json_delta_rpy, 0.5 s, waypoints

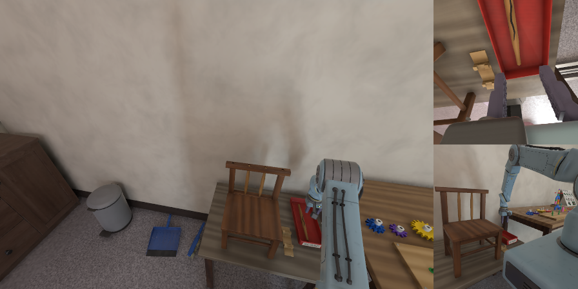R 644 -154 706, 0 0 -100, 2 -100 0, 40. Camera 27 202 1488, 81 17 -57, 20 -98 0

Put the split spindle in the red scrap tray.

{"done": true}
